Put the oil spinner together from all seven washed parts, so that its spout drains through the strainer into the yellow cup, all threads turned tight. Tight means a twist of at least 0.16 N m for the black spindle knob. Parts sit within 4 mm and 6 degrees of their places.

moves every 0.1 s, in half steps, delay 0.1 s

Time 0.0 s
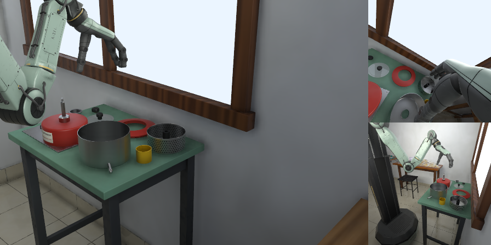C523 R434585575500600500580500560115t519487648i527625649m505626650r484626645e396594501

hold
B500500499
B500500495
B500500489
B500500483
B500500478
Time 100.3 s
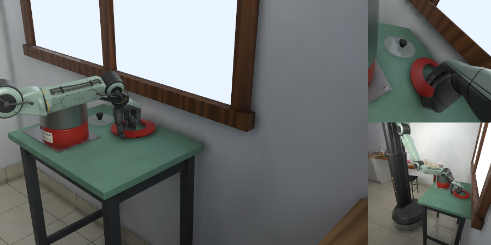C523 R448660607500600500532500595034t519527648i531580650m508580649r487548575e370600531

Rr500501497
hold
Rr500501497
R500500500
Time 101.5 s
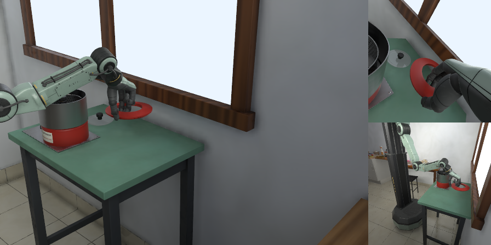C523 R444636600500600500536500593034t519527648i531579650m509580649r487552567e367603528

R448416429501512502500
R445416429498512501500
R435418436497512502500
R425422446500514503500
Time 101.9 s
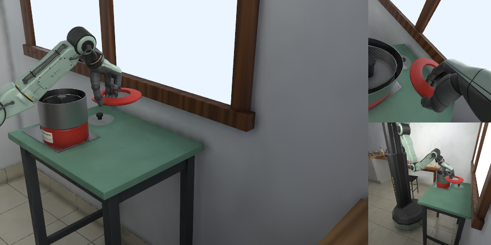C523 R434617585501600501544499590034t519527648i531579650m509580649r487552567e360607521

R408436466500514503500
R393450487498512504500
R388468513498510501500
R389488535498510501500
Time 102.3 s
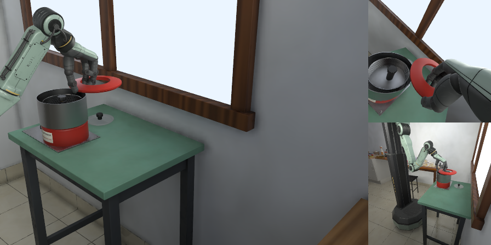C523 R414603576500600501553499585034t520527648i531580650m509580649r487552567e353609519

R396504544500510503500
R404514546500508503500
R420526539501506502500
R438540531501504502500
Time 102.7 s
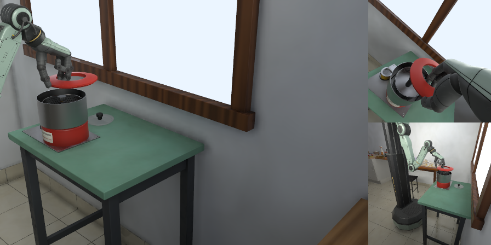C523 R391603584500600500559500580034t520527648i531580650m509580649r487552567e340612518

R461546519501504502500
R483542510
R495530504
hold
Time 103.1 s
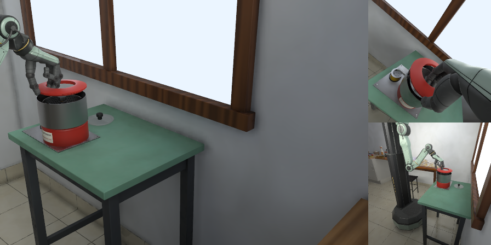C523 R382612589500600500562500579034t520527648i531580650m509580649r487552567e332613511

hold
hold
R500500500
R500504500502500499500
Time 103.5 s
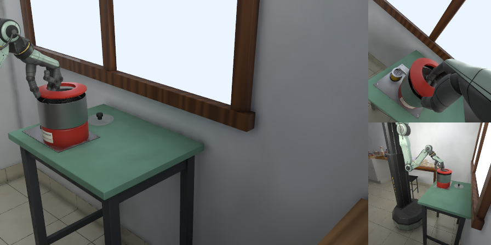C523 R382613589499600500562500579034t520527648i531580650m509580649r487552567e331614510

R499510498504500499500
R498516497504500499500
R499520498
R500520500
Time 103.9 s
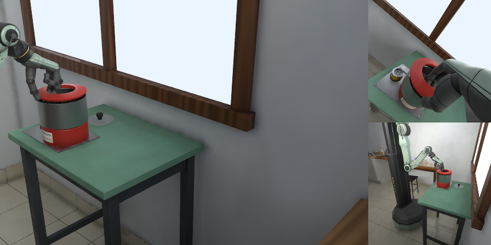C523 R382616588500600502562498579034t520527648i531580650m509580649r487552567e329614507

R500516500
R500510500
hold
hold
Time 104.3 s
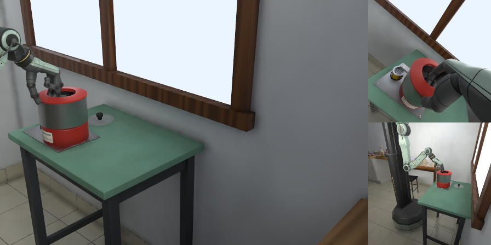C523 R382619589500600502562498579034t520527648i531580650m509580649r487552567e327614504

Rt502510498i499494499m499496499
R500500500t501500500i500499500m500499500
R500498500t500499500i500501500m500501500
hold
R500498500t500500499i500501500m500501500
R501494502t500499500i500501500m500501500
R506478508500502500500t500496500i500505500m500506500r500500501
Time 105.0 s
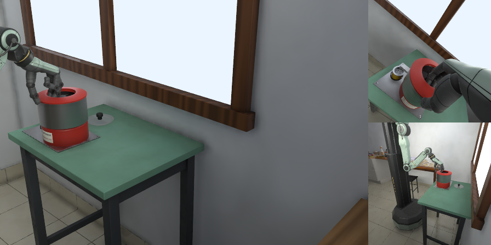C523 R381619589500600502562498579038t520524648i531581650m509581650r487552567e327614504

R513462518500504500500t500493501i500510500m500509500r500498505
R528454541500514500500t500496500r500499506
R545452564500528500500t500499500i500505500r500499506
R555458581498540501500t500502500r500499506
